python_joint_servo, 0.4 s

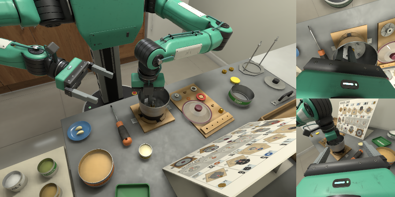R joints 122 72 -133 138 -2 -13 -88, 509 -167 182, 63 73 -26, 76 -65 0, 110. L joints 84 16 -81 98 85 -98 58, 538 -18 74, 0 0 -100, 39 92 0, 15. Torso joints 554. Base. Camera 906 -230 550, -58 35 -74, 46 89 6
right.servo_j([2.128, 1.260, -2.318, 2.410, -0.027, -0.230, -1.537])
right.gripper.move(0.110)
left.servo_j([1.467, 0.283, -1.421, 1.710, 1.488, -1.705, 1.014])
left.gripper.move(0.015)
torso.move(0.554)
base.move(0.000, 0.000, 0.000)

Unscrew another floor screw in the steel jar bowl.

right.servo_j([2.108, 1.261, -2.307, 2.409, -0.040, -0.231, -1.533])
left.servo_j([1.472, 0.288, -1.435, 1.716, 1.491, -1.686, 0.098])
torso.move(0.557)
